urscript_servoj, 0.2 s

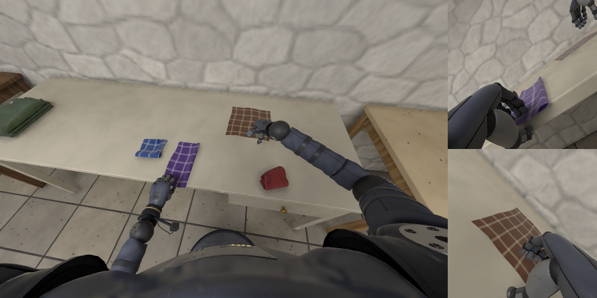R joints 34 42 -49 100 20 -60 48, 594 -215 875, 14 1 -99, 99 5 14, 59, tips 15 9 124, 21 84 126, 4 84 125, -13 84 122, -28 87 109. L joints -33 16 -5 111 -57 3 67, 401 199 801, 63 -15 -76, -74 18 -65, 23, tips 16 -29 124, 21 -66 125, 4 -67 125, -12 -63 122, -27 -65 109. Torso joints 753. Base. Head -5 55. Camera 122 -6 1454, 57 -5 -82, -9 -100 0
servoj([0.5912, 0.7288, -0.8575, 1.7473, 0.3507, -1.0404, 0.8296]) # right
rq_move(97) # right
set_thumb([0.015, 0.009, 0.124]) # right
set_index([0.021, 0.084, 0.126]) # right
set_middle([0.004, 0.084, 0.125]) # right
set_ring([-0.013, 0.084, 0.122]) # right
set_little([-0.028, 0.087, 0.109]) # right
servoj([-0.5773, 0.2809, -0.0956, 1.9366, -0.9879, 0.0490, 1.1630]) # left
rq_move(195) # left
set_thumb([0.016, -0.029, 0.124]) # left
set_index([0.021, -0.066, 0.125]) # left
set_middle([0.004, -0.067, 0.125]) # left
set_ring([-0.012, -0.063, 0.122]) # left
set_little([-0.027, -0.065, 0.109]) # left
set_torso([0.753])
set_base([0.000, 0.000, 0.0000])
set_head([-0.0875, 0.9593])

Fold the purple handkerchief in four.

rq_move(96) # right
set_ring([-0.013, 0.085, 0.122]) # right
servoj([-0.5912, 0.0798, 0.0591, 1.8801, -1.0148, 0.2985, 1.0585]) # left
rq_move(204) # left
set_thumb([0.015, -0.030, 0.124]) # left
set_index([0.021, -0.063, 0.125]) # left
set_middle([0.004, -0.065, 0.125]) # left
set_ring([-0.012, -0.061, 0.122]) # left
set_little([-0.027, -0.063, 0.109]) # left
set_base([0.000, 0.000, 0.0003])
